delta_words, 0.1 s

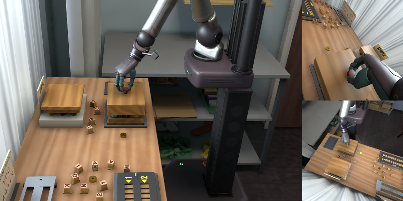R -73 763 1428, 0 100 0, -79 0 -61, 18, tips 15 30 124, 24 62 125, 7 63 126, -10 43 56, -22 42 51. Base. Camera 1693, 2 50 87, 100 -5 0

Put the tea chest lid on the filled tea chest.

R down 6 tipaway 0 close 15t503529488i498486495m499485493r500500500l501499501 B500500500
